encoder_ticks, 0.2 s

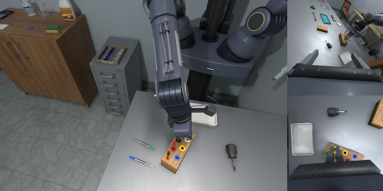R joints -20 68 -1 58 3 59 92, 572 72 88, -10 33 -94, 96 29 1, 7. L joints 45 2 -11 134 68 55 59, 352 321 219, 73 -45 -51, -30 -88 36, 110. Torso joints 519. Camera 888 75 632, -57 -32 -75, -45 89 -3
1819,2823,2036,2713,2077,2717,3095,7,2563,2068,1917,3569,2824,2670,2724,110,519

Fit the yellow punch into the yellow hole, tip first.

1810,2800,2035,2708,2079,2745,3103,0,2563,2068,1917,3569,2824,2670,2723,110,519
